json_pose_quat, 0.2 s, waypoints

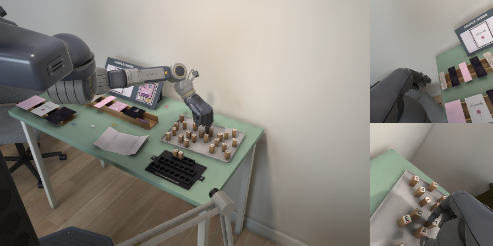R 516 -437 62, 0 0 -100, -26 -97 0, 15, tips 15 26 125, 15 68 125, 7 44 74, -10 40 66, -22 39 60. L 455 330 321, 0 0 -100, -100 0 0, 96, tips 15 12 123, 21 -106 124, 4 -106 125, -13 -107 122, -28 -104 102. Base. Camera -504 -684 801, 78 25 -57, 30 -95 0
{"right": {"position": [0.516, -0.437, 0.062], "rotation": [0.001, 0.991, -0.130, -0.002], "gripper": 0.015, "thumb": [0.015, 0.026, 0.125], "index": [0.015, 0.068, 0.125], "middle": [0.007, 0.044, 0.074], "ring": [-0.010, 0.040, 0.066], "little": [-0.022, 0.039, 0.060]}, "left": {"position": [0.455, 0.330, 0.321], "rotation": [0.001, 0.707, -0.707, 0.000], "gripper": 0.096, "thumb": [0.015, 0.012, 0.123], "index": [0.021, -0.106, 0.124], "middle": [0.004, -0.106, 0.125], "ring": [-0.013, -0.107, 0.122], "little": [-0.028, -0.104, 0.102]}, "base": [0.000, 0.000, 0.000]}

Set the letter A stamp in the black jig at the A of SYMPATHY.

{"right": {"position": [0.516, -0.437, 0.047], "rotation": [0.000, 0.991, -0.135, 0.002], "thumb": [0.015, 0.026, 0.124], "middle": [0.007, 0.044, 0.075], "little": [-0.021, 0.039, 0.059]}}
